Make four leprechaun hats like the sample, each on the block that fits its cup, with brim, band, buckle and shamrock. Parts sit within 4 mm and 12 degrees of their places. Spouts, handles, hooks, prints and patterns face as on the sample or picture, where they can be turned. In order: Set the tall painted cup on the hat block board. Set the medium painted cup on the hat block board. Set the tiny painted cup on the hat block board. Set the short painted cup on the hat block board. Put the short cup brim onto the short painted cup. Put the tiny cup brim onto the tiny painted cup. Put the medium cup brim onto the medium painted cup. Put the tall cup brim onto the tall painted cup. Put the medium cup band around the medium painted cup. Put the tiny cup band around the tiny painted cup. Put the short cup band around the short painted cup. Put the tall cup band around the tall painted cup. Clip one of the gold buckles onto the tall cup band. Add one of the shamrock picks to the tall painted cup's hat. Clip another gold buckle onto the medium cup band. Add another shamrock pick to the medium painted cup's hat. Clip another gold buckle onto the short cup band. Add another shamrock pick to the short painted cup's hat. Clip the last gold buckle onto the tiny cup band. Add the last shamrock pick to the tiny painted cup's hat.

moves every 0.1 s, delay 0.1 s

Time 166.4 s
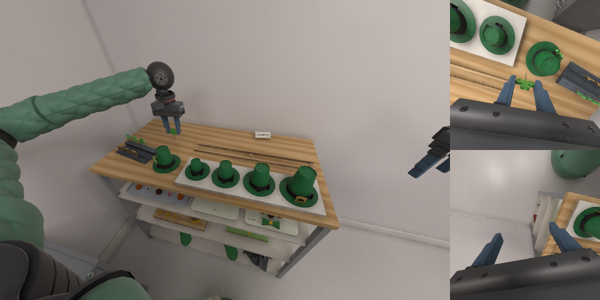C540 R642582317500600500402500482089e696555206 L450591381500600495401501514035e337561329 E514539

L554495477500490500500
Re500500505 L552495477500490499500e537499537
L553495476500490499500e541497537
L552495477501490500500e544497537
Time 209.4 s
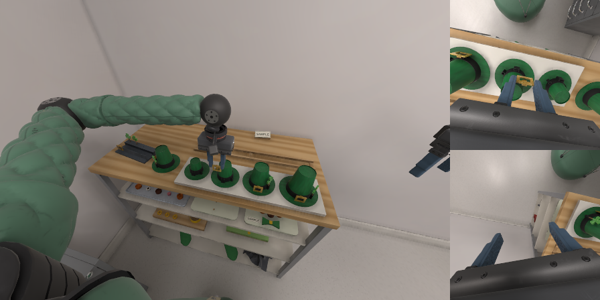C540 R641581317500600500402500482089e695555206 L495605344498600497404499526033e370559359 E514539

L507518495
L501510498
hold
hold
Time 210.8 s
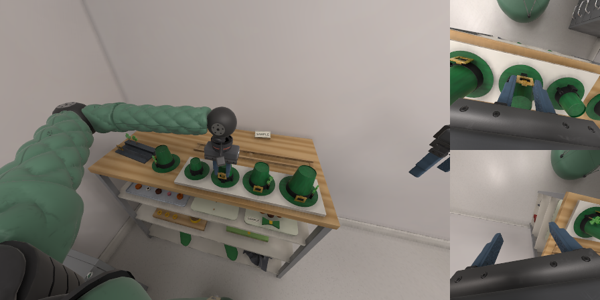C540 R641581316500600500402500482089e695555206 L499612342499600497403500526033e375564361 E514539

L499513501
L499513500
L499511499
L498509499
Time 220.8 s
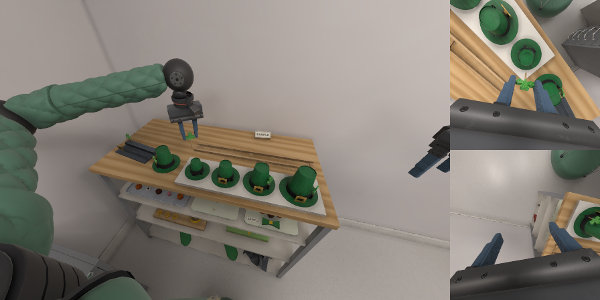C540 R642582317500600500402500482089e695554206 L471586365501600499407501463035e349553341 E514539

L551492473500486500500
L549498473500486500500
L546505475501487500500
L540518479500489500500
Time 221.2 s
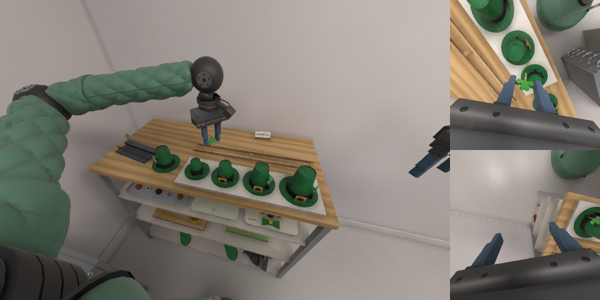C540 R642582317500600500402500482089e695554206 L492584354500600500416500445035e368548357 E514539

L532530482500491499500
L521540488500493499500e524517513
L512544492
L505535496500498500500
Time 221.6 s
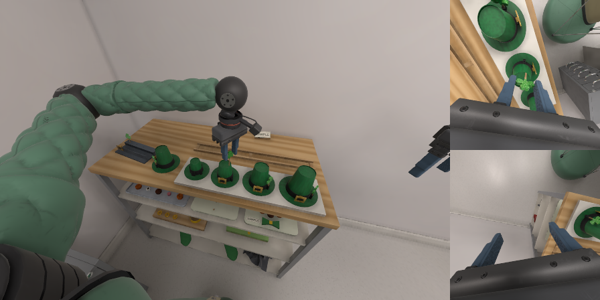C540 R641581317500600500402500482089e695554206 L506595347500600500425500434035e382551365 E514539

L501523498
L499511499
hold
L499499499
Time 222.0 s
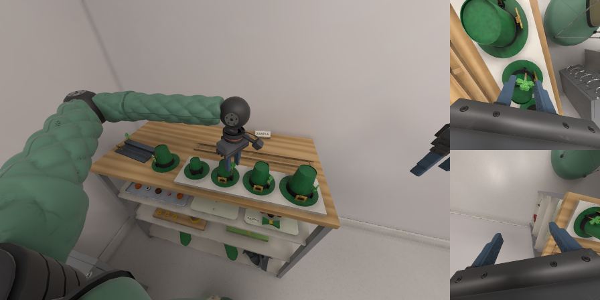C540 R641580316500600500402500482089e695554206 L508606346500600500426500433035e384557366 E514539

hold
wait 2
L498499500
L497499500
L497499499
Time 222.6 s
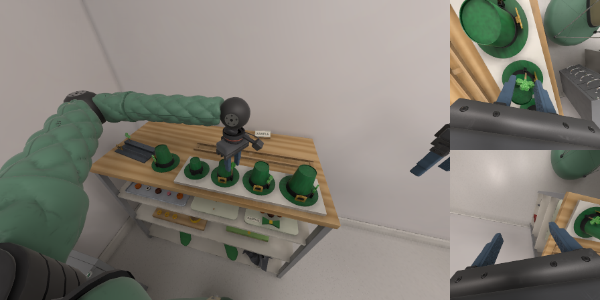C540 R641580316500600500402500482089e695554206 L508606346500600500426500433035e384557366 E514539

hold
hold
hold
L499501500502500499500
L500503500503500498500
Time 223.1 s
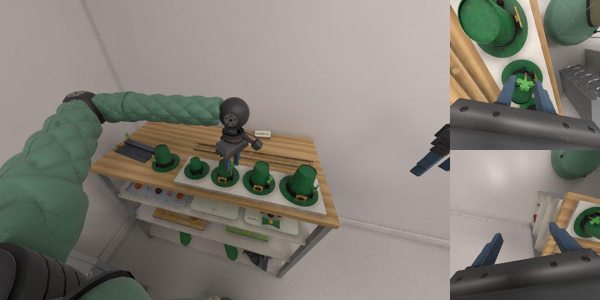C540 R641580316500600500402500482089e695554206 L508606346500600500426500433035e384557366 E514539

L500506499503500498500
L499509499503500498500
L499511499
L499510500
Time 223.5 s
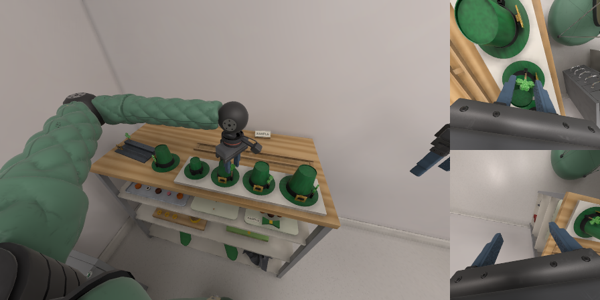C540 R641580316500600500402500482089e695554206 L508609346502600504426505433035e383558366 E514539

L499508500
L499507499
L499505499
L499504499
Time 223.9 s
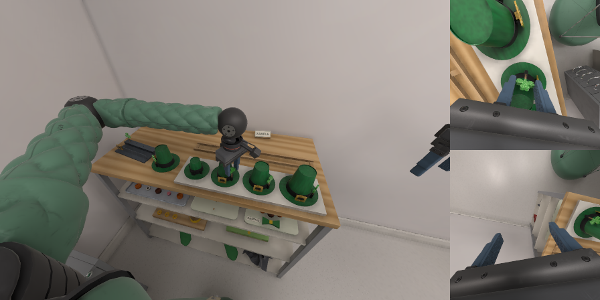C540 R641581317500600500402500482089e695554206 L508613346503600505426505433035e383561366 E514539

hold
hold
hold
L499499500500500500510
L499499500500500500508
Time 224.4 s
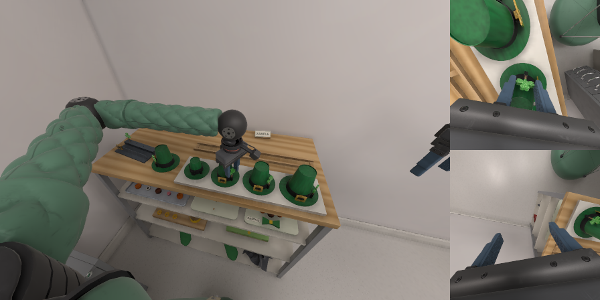C540 R641580317500600500402500482089e695554206 L508614346503600505426505433035e383561366 E514539

hold
hold
hold
hold
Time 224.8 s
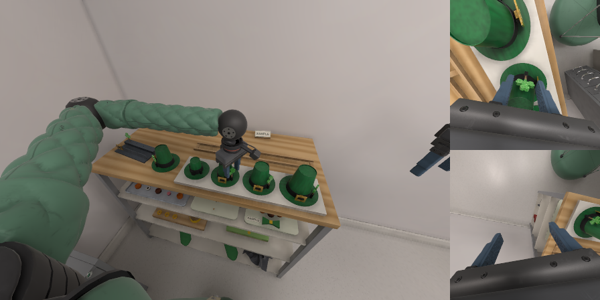C540 R641580316500600500402500482089e695554206 L508614346502600505426505433043e383561366 E514539

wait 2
L499493499
L498485499
L494475501500501500500
L488468503500503500500
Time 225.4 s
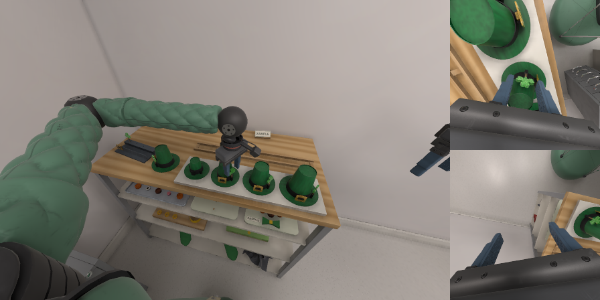C540 R641580316500600500402500482089e695554206 L508610346502600505426505433043e383560366 E514539

Re500499505 L476468507500505500500e476484487
L464471512500508500500e464487479
L454483516499510500500e453495471
L449492518499512500500
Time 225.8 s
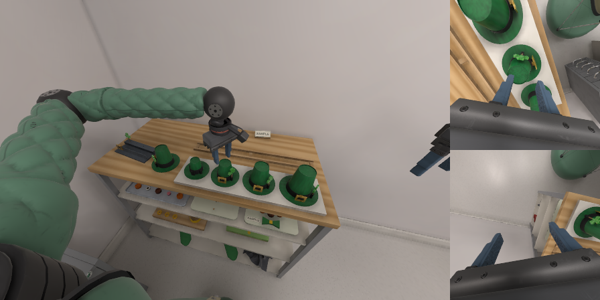C540 R641580316500600500402500482089e695553206 L497598350503600505420505440043e372554360 E514539

L446499519499512501500
L445501520500513501500
L445503520500513501500
L445502520500513500500
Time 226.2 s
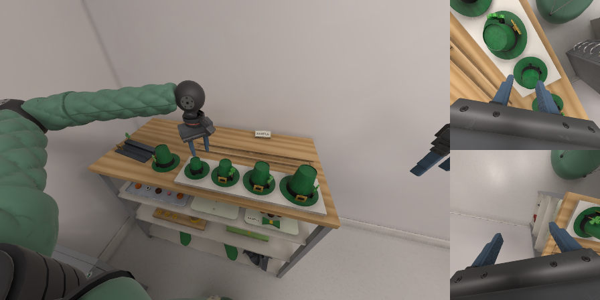C540 R642580317500600500402500482089e695553206 L475598359503600503411504455043e351555344 E514539

L444502520500512501500e463501458
L445502519500512501500
L445503520500513501500
L445504520500513501500
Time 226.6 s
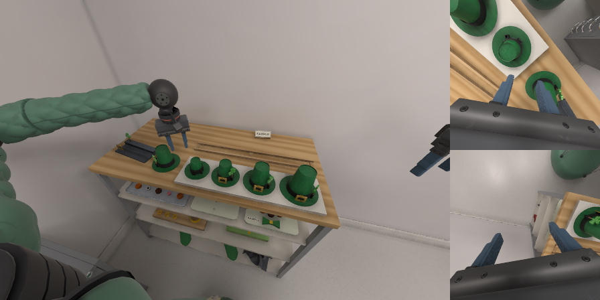C540 R642581317500600500402500482089e695553206 L453600368503600502404503472043e335556326 E514539

L446502520500512501500
L446501519500512501500
L446502519500513501500
L447503519500513501500
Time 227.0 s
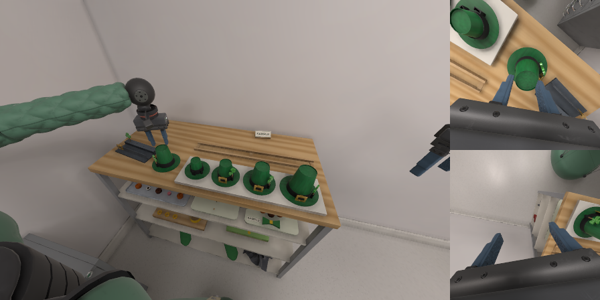C540 R642580317500600500402500482089e696553206 L430601376503600501401503490043e324558309 E514539

L446503519500513501500
L447503519500512501500
L446503520500512501500
L446504520501513501500
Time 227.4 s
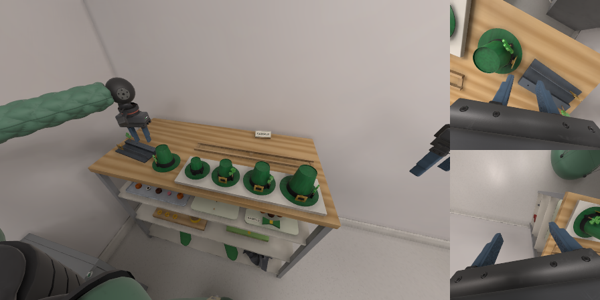C540 R642580317500600500402500482089e696553206 L408603385502600500400502508043e318558297 E514539

L446506519501513501500
L446508519500513501500
L448510519500512501500
L449513518500512501500
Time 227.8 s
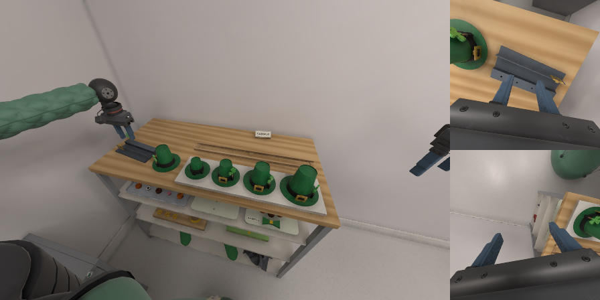C540 R642580317500600500402500482089e696553206 L386606394502600500404502527043e315557289 E514539

L454517517501511501500
L462520514501509501500
L474520509501506501500
L488516504
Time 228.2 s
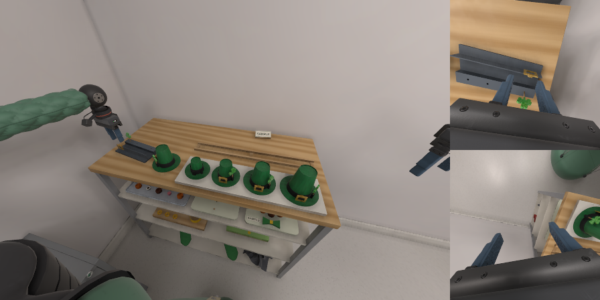C540 R642580317500600500402500482089e696553206 L368614401501600500408501540043e314557286 E514539

L497508500500501500500
hold
hold
hold
L500498499
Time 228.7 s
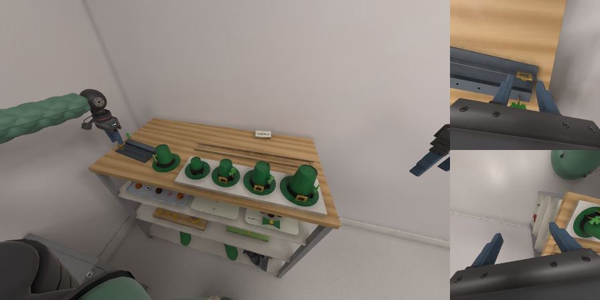C540 R642580317500600500402500482089e696553206 L366618401501600500409501542043e314558285 E514539

hold
L501498499
L503498499
hold
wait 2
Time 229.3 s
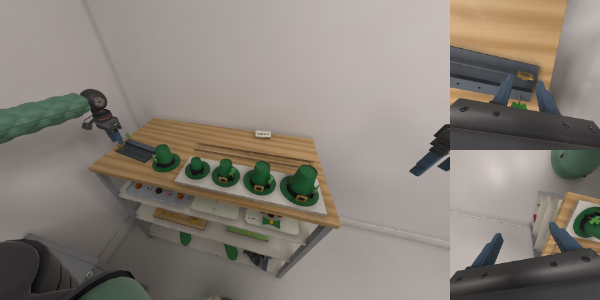C540 R642580317500600500402500482089e696553206 L366618401501600500409501542043e314558286 E514539

L500504498500500501500
L500509497
L501511497
L501508498
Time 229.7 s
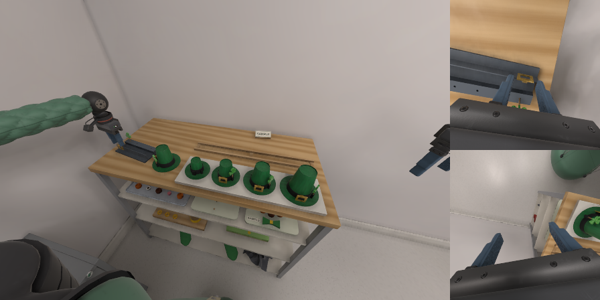C540 R642580317500600500402500482089e696553206 L366620401500600500409500542043e314558286 E514539

L501504499
hold
hold
L500498499501500501496
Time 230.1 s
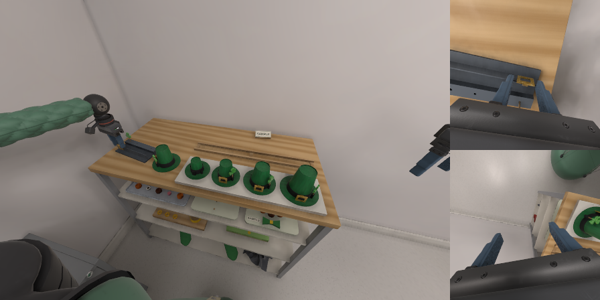C540 R642580317500600500402500482089e696553206 L366623401500600500409500542043e314558286 E514539

hold
L501498499500500500500
L501498499500500500496
L500498499500500500500
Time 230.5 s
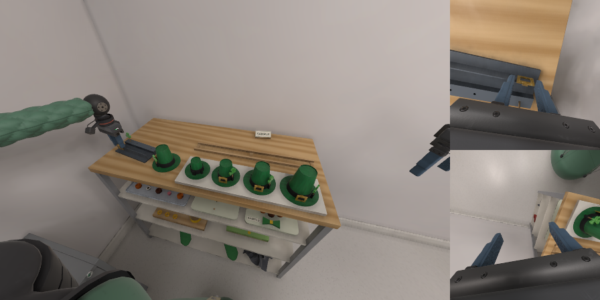C540 R642580317500600500402500482089e696553206 L366623401500600500409500542035e314558286 E514539

L500498499500500500496
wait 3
L501498498500500500496
hold
hold
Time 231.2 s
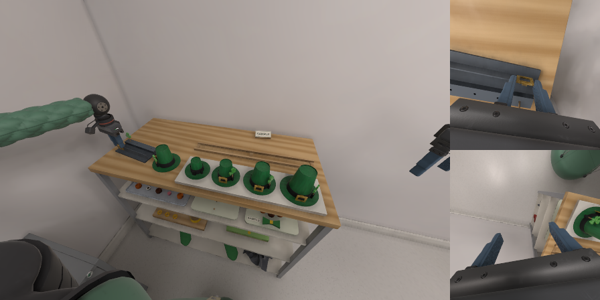C540 R642580317500600500402500482089e696553206 L366623401500600500409500542033e314558286 E514539

hold
L500492499
L500485499
L501474499
L503465498
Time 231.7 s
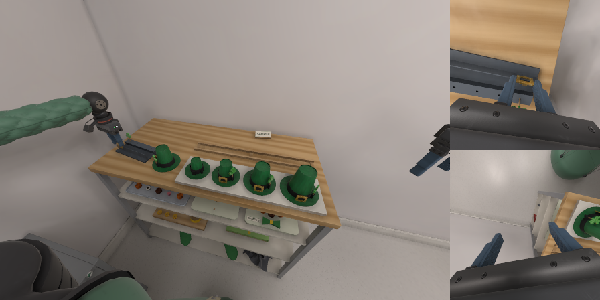C540 R642580317500600500402500482089e696553206 L366620401500600500409500542033e314558285 E514539

L509457495
L517454491500499500500
L528458486
L538468481499498500500
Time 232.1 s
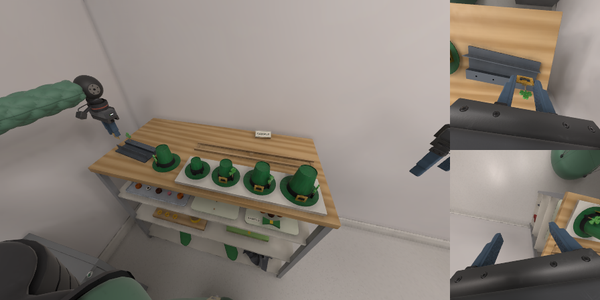C540 R642580317500600500402500482089e696553206 L370605399500600500409500541033e314557285 E514539

L545481478499498500500
L549490476499498500500
L551495476500498500500
L552498475500497500500
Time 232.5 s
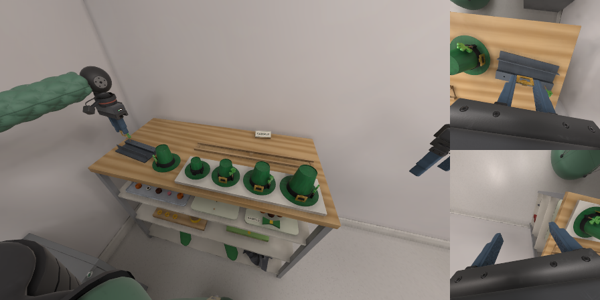C540 R642580317500600500402500482089e696553207 L389595390499600500408499539033e315557288 E514539

L552498475499497500500
L550498475499498500500
Re499500504 L551499475499498499500e511501526
L551499475499497499500
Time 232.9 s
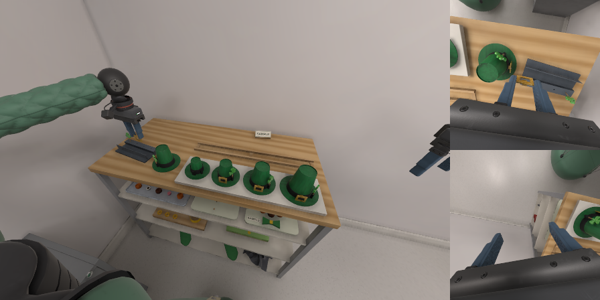C540 R642580317500600500402500482089e696553206 L408595381498600499406499535033e318558296 E514539

L550498476500497500500
L551500475500498500500
L551501475499498500500
L549503476499497499500e522503538
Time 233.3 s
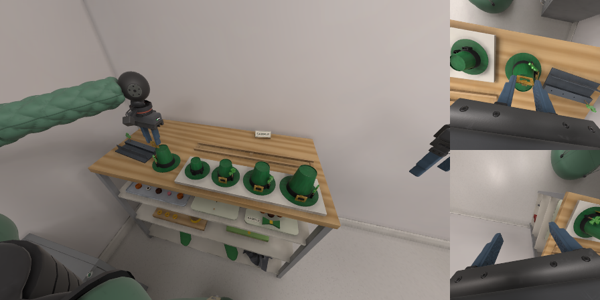C540 R642581317500600500402500482089e696554206 L432596369498600499405499532033e323559307 E514539

L549505476e523502538
L550507475500498500500
L547511477499498500500
L545515479499498499500
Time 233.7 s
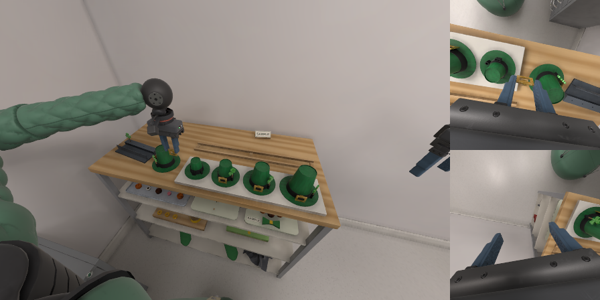C540 R642581317500600500402500482089e696554206 L450598361498600498404499529033e332560322 E514539

L537520482500498499500
L528524485500498500500
L516522490e513510515
L507518495e506507507
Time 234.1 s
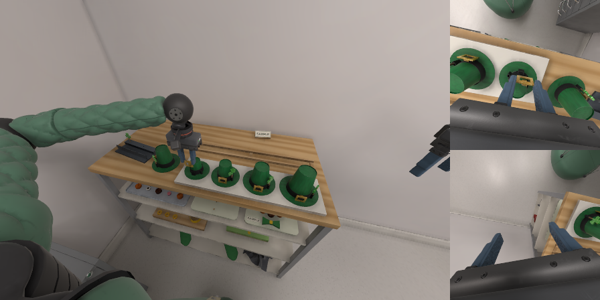C540 R642581317500600500402500482089e695553206 L467607352498600497403499526033e343565335 E514539

L501509498e501504502
L499503499e502503502
Le501500502
hold
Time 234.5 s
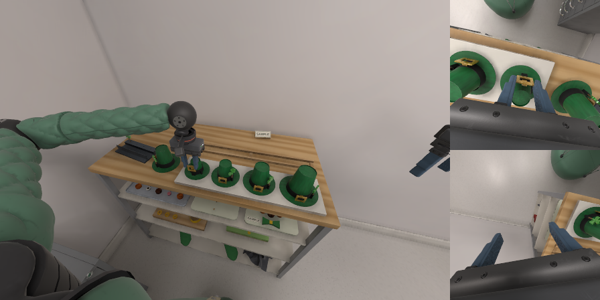C540 R642581317500600500402500482089e695554206 L468611352498600497403499525033e344567337 E514539

L499498500
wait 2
L498499499
L497500499
hold
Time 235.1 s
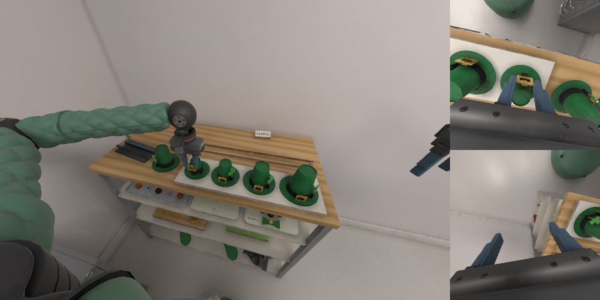C540 R642580317500600500402500482089e695553206 L468611352498600497403499526033e344566337 E514539

hold
hold
L500504501500501499500
L500510502500502499500
L499514502500502499500
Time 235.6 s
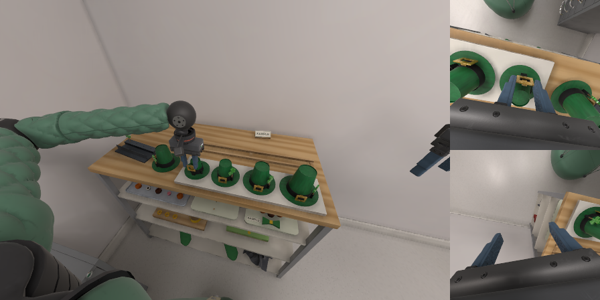C540 R642581317500600500402500482089e695553206 L468612352499600497403499526033e344566336 E514539

L499513500
L499511499
L499509499
L499507500
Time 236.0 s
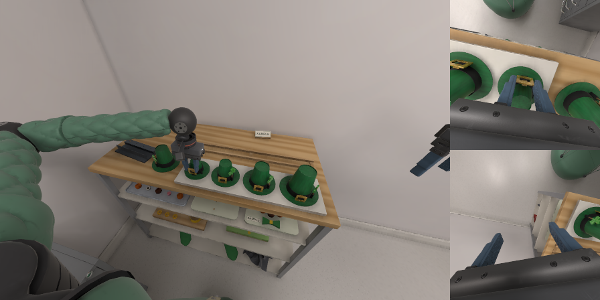C540 R642580317500600500402500482089e695553206 L468617353499600497404500528033e344569336 E514539

L499505500
L499503500
hold
hold
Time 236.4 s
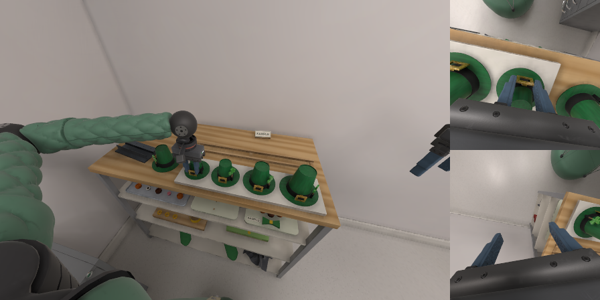C540 R642581317500600500402500482089e695553206 L468620353499600497404500528033e343570336 E514539

hold
L499500499501500500510
hold
hold
hold
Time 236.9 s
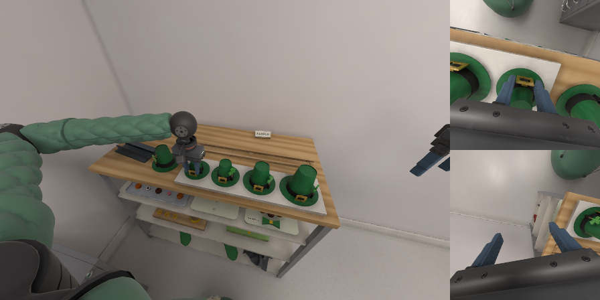C540 R642581317500600500402500482089e695553206 L468620353499600498404500528043e343570336 E514539

hold
hold
L498492499
L498485500
L496476502
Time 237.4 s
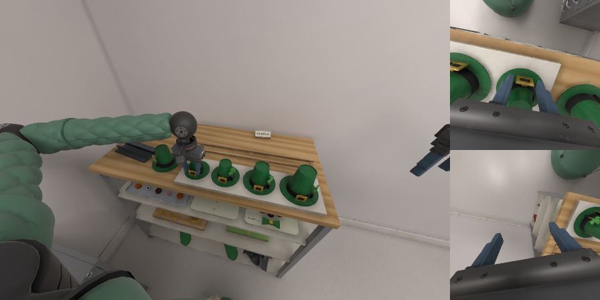C540 R642580317500600500402500482089e695553206 L468619353499600498404500528043e343569336 E514539

L491470505
L480467511499501500500
L470470517
L461477523500502500500
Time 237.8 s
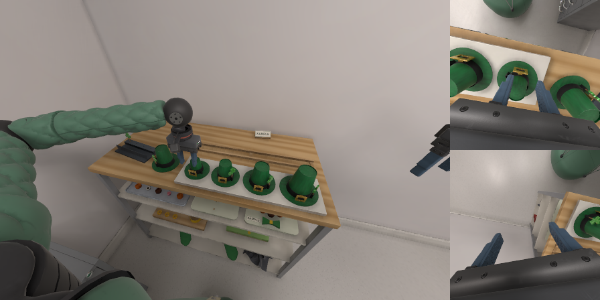C540 R642581317500600500402500482089e695553206 L464608355499600498404500528043e341565333 E514539

L456486527500502500500e478491472
L453493529500502500500e479493471
L453497530500502500500e482496473
L453498529500502500500
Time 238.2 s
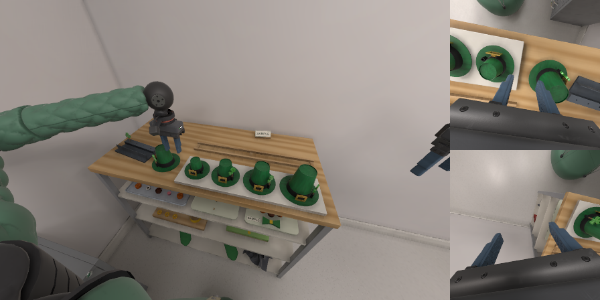C540 R642580317500600500402500482089e696553206 L447601366499600497405500531043e331561321 E514539

L453498529500502501500
L453499529500502501500
L454498530500502501500
L454498529500502500500
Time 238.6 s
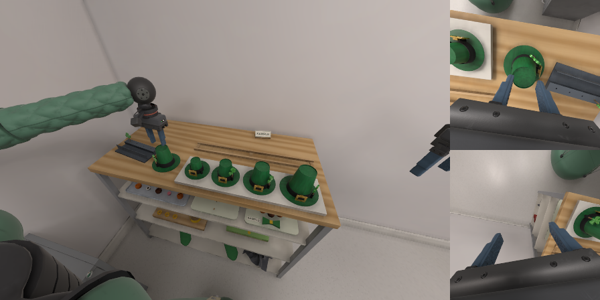C540 R642580317500600500402500482089e696553206 L428601379499600496406500534043e325560310 E514539

L453498529500502500500
L454499528500502501500
L454500529500502501500
L453500529
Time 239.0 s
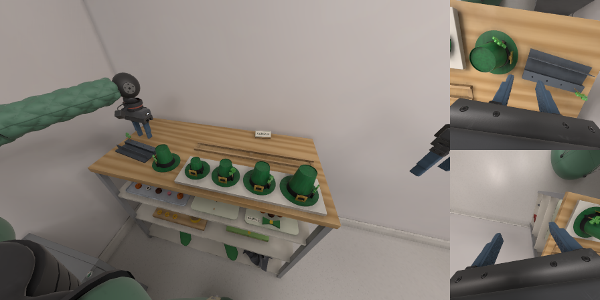C540 R642580317500600500402500482089e696553206 L411601390499600496407501536043e321560304 E514539

L454501529501502500500
L455503529e500498503
L456505528500502501500
L457508527500502501500
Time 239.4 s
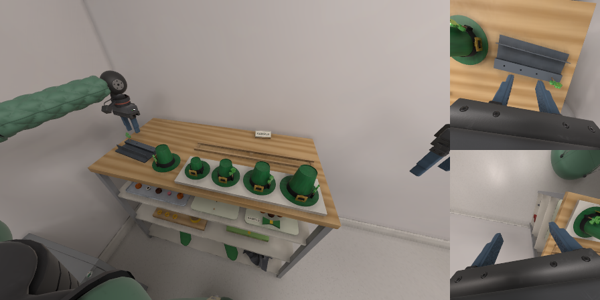C540 R642580317500600500402500482089e696553206 L389602404499600496408501539043e320559301 E514539

L463512523500502501500
L475513516
L487512508
L496507502
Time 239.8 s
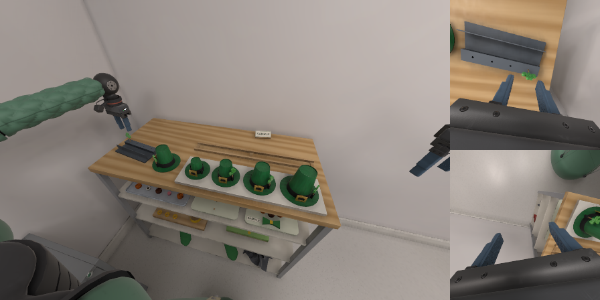C540 R642581317500600500402500482089e696553206 L374607414499600495409501541043e321560302 E514539

hold
hold
hold
hold
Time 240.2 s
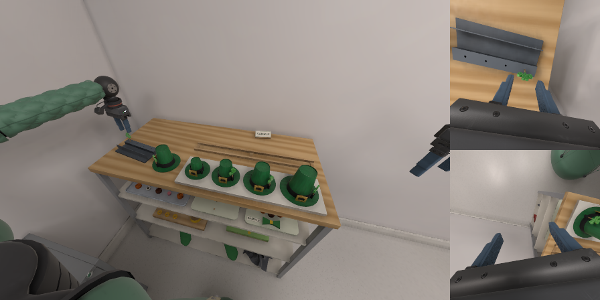C540 R642580317500600500402500482089e696553206 L372610415498600495409500541043e321560302 E514539

L502498499
L503498499
hold
hold
hold
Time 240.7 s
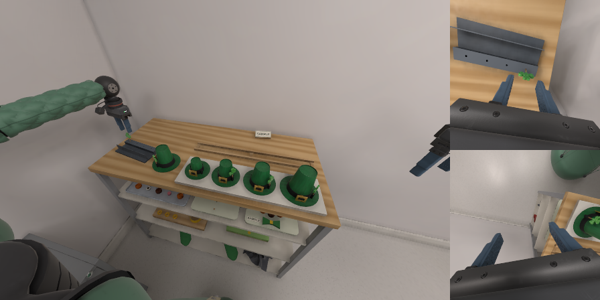C540 R642580317500600500402500482089e696553206 L373610415498600495409500541043e321560303 E514539

L499502498499501499500
L498507499498501499500
L498514499
L500518498
L500515497
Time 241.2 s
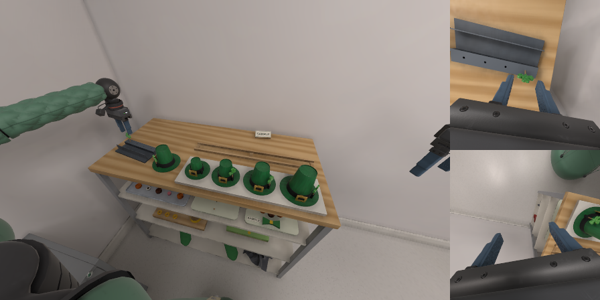C540 R642580317500600500402500482089e696554206 L373613415499600493409502542043e321561303 E514539

L500508498
L500502499
L501500499
hold
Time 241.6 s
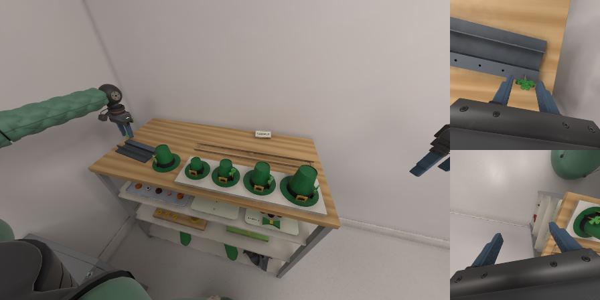C540 R642580317500600500402500482089e696553206 L372618415499600493409502542043e321562303 E514539

L501498499500500500496
hold
hold
L500498499500500500496
